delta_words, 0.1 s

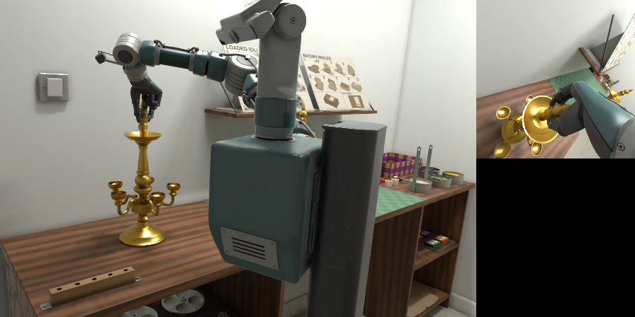R -289 136 1191, -2 100 0, 29 0 96, 22, tips 14 27 124, 24 64 125, 6 65 125, -10 42 56, -22 42 51. Base. Camera 534, 1 21 98, 100 -5 0

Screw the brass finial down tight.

R right 1 down 2 ccw 13 open 1t500499500i500501500m500501500r499499501l500500500 B500500500
